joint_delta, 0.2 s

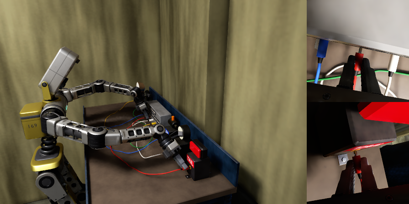R joints 84 47 -88 53 -138 68 -171, 633 -549 56, 39 -63 -67, -1 -73 68, 12. L joints 97 16 -103 61 -93 70 -134, 634 106 58, 34 -1 -94, -1 -100 0, 12. Torso joints 444. Base. Camera 253 -1379 699, 27 91 -33, 95 -30 -4

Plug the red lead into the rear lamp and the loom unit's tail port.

R499475500458501481487488 L493482502458501496477488 B500500500
